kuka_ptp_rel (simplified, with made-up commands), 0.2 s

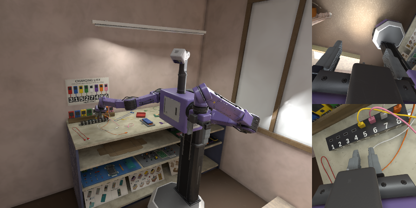R joints 85 -12 -83 84 -103 56 -167, 507 -639 96, 13 -55 -83, -97 11 -23, 21. L joints 71 105 144 116 37 165 124, 308 463 349, 0 0 -100, 0 -100 0, 94. Torso joints 754. Base. Camera 892 1039 753, -49 -81 -30, -86 51 4

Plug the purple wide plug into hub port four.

R: PTP_REL {A1 6.05, A2 1.03, A3 7.21, A4 0.15, A5 -4.92, A6 -6.49, A7 2.16}
L: PTP_REL {A1 0.89, A2 0.12, A3 -1.05, A4 0.12, A5 0.31, A6 -0.51, A7 0.31}
SET_torso({t1 1.3})
